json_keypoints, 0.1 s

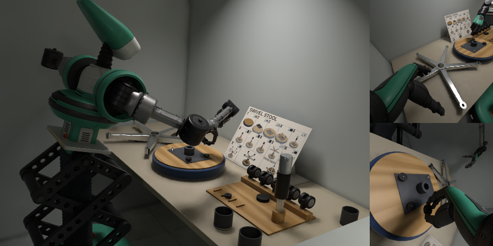R 591 -90 138, 25 17 -95, -57 82 0, 20, tips 14 28 124, 25 64 126, 6 62 125, -10 43 56, -22 42 51. L 371 524 229, -15 -46 -88, -96 29 0, 96, tips 15 12 123, 21 -106 124, 4 -106 125, -12 -107 122, -28 -104 102. Base. Camera -478 -1505 761, 52 80 -29, 84 -53 5
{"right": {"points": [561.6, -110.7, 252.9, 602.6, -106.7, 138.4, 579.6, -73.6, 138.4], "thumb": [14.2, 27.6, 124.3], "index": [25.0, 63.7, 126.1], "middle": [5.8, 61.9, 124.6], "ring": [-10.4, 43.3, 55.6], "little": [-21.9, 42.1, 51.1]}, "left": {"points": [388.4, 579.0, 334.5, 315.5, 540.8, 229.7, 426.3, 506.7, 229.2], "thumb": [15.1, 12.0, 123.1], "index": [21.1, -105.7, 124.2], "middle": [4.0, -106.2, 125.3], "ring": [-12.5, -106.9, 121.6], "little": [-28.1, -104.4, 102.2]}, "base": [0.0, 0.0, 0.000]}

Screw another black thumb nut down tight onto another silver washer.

{"right": {"points": [560.3, -48.4, 244.5, 595.7, -34.4, 130.0, 579.3, -15.5, 130.0], "thumb": [16.2, 40.6, 120.3], "index": [23.0, 53.8, 123.3], "middle": [5.7, 58.6, 123.5], "ring": [-10.6, 43.7, 55.3], "little": [-21.2, 41.2, 51.8]}, "left": {"points": [388.5, 579.2, 334.1, 315.6, 540.9, 229.3, 426.4, 506.8, 228.8]}}
